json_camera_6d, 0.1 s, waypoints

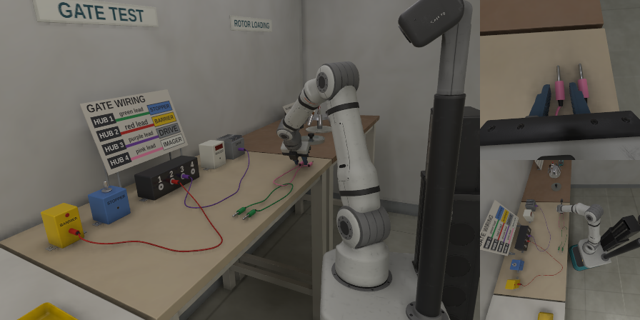R 264 8 1440, 37 57 74, 87 8 -49, 30. Base. Camera 463, -8 -95 -29
{"arm": {"position": [0.264, 0.008, 1.440], "rotation": [0.340, -0.819, 0.461, 0.865, 0.081, -0.494], "gripper": 0.030}, "base": [0.000, 0.000, 0.000]}

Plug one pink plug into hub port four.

{"arm": {"position": [0.263, 0.007, 1.440], "rotation": [0.332, -0.818, 0.470, 0.870, 0.072, -0.488], "gripper": 0.001}, "base": [0.000, 0.000, 0.000]}
